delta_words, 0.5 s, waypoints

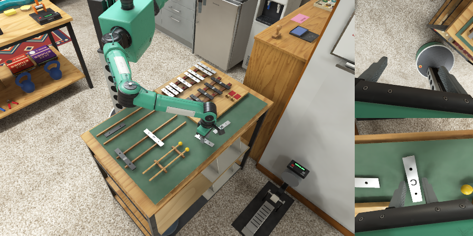R 144 1022 739, -1 100 0, -62 -1 -78, 34. L 171 743 1654, 0 100 0, -33 0 -94, 110. Base. Camera 1054, 0 76 65, 100 0 0

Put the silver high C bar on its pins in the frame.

R down 11 tipaway 0 L right 0 tipaway 0 B500500500
